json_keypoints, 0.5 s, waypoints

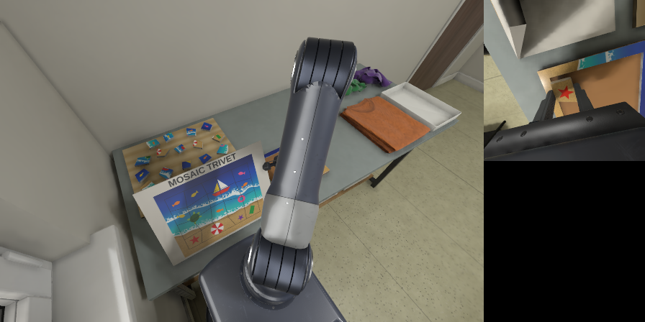R 325 -252 847, 0 -1 -100, 100 3 0, 38. Base. Head -29 53. Camera 6 116 1590, 53 -29 -80, -48 -88 0
{"arm": {"points": [325.6, -251.1, 967.3, 296.3, -252.7, 847.4, 354.7, -250.7, 847.3]}, "base": [0.0, 0.0, 0.000], "head": [-0.504, 0.921]}

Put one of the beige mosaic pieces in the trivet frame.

{"arm": {"points": [324.3, -249.3, 953.0, 297.8, -250.8, 833.0, 350.4, -249.0, 832.9]}, "base": [0.2, 0.2, 0.000]}
